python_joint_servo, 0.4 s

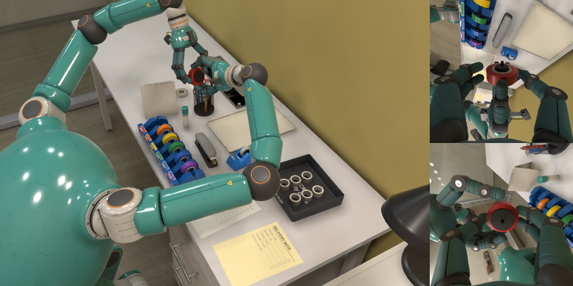R joints 123 63 -57 88 -37 60 -44, 536 28 297, -11 91 -40, 2 -40 -92, 46, tips 0 -31 145, 12 32 146, -12 32 146. L joints 148 59 -73 79 -55 92 68, 535 38 301, 2 -41 -91, 99 12 -3, 62, tips 0 40 146, 12 -39 147, -12 -39 146. Torso joints 272. Base. Camera -111 -808 985, 48 56 -68, 76 -65 0
right.servo_j([2.139, 1.105, -0.998, 1.541, -0.651, 1.046, -0.771])
right.gripper.move(0.046)
right.move_thumb(0.000, -0.031, 0.145)
right.move_index(0.012, 0.032, 0.146)
right.move_middle(-0.012, 0.032, 0.146)
left.servo_j([2.584, 1.026, -1.277, 1.374, -0.962, 1.602, 1.193])
left.gripper.move(0.062)
left.move_thumb(0.000, 0.040, 0.146)
left.move_index(0.012, -0.039, 0.147)
left.move_middle(-0.012, -0.039, 0.146)
torso.move(0.272)
base.move(0.000, 0.000, 0.000)

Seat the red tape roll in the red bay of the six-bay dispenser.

right.servo_j([2.139, 1.105, -0.998, 1.544, -0.652, 1.044, -0.770])
right.gripper.move(0.031)
right.move_thumb(0.000, -0.009, 0.138)
right.move_index(0.012, 0.015, 0.143)
right.move_middle(-0.012, 0.016, 0.143)
left.servo_j([2.583, 1.027, -1.277, 1.377, -0.963, 1.599, 1.195])
left.gripper.move(0.063)
left.move_thumb(0.000, 0.041, 0.146)
left.move_index(0.012, -0.040, 0.147)
left.move_middle(-0.012, -0.040, 0.146)
